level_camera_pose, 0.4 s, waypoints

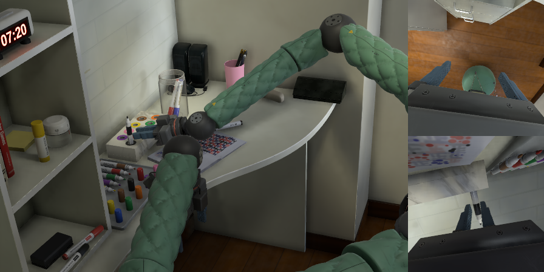R -267 931 1713, -95 19 24, -25 1 -97, 21. L -93 903 1168, 0 100 0, 45 0 90, 110. Base. Camera 1768, -3 49 87, 100 7 0
R433733678405519524475501403021 L477726542500600500545500590110 B500500500

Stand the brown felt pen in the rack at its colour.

R434731672420506560440497420021 B500500501
